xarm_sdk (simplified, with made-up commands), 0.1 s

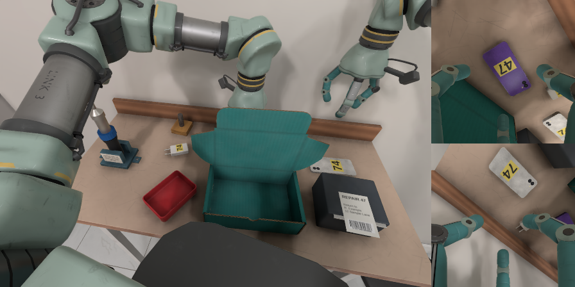R 628 -116 995, 0 0 -100, -42 91 0, 60, tips 0 -38 147, 33 19 147, -33 19 147. L 510 106 919, 0 1 -100, 100 1 0, 97, tips 0 57 147, 49 -28 147, -49 -28 147. Base. Camera 102 29 1309, 64 25 -73, 36 -93 0
right.set_servo_cartesian([628.4, -115.5, 994.5, 179.8, 0.1, -155.0])
right.set_gripper_position(357)
right.move_thumb(0.0, -37.8, 146.6)
right.move_index(32.8, 18.8, 146.6)
right.move_middle(-32.8, 18.8, 146.6)
left.set_servo_cartesian([509.7, 106.5, 919.3, 179.9, -0.3, 90.6])
left.set_gripper_position(579)
left.move_thumb(0.0, 56.9, 146.6)
left.move_index(48.7, -28.0, 147.0)
left.move_middle(-48.7, -28.0, 147.0)
base.move(0.0, 0.0, 0.0)

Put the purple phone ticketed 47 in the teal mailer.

right.set_servo_cartesian([628.4, -115.2, 994.6, 179.8, 0.0, -155.0])
right.set_gripper_position(359)
right.move_thumb(0.0, -37.5, 146.8)
right.move_index(32.8, 18.7, 147.2)
right.move_middle(-32.8, 18.7, 147.2)
left.set_servo_cartesian([508.3, 102.6, 917.6, 179.8, -0.2, 91.6])
left.set_gripper_position(582)
left.move_thumb(0.0, 57.2, 146.9)
left.move_index(48.3, -27.8, 146.9)
left.move_middle(-48.3, -27.7, 146.9)
